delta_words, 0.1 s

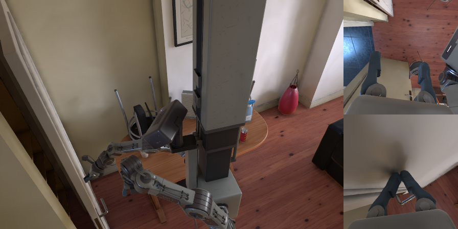R -523 1159 812, -72 64 -27, -16 23 96, 0. L -194 898 569, -8 99 9, 98 6 21, 72. Base. Camera 2388, -4 66 75, 100 6 0

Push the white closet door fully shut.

R left 36 up 2 near 22 tipnear 1 cw 2 tipleft 2 L tipaway 0 B500500500
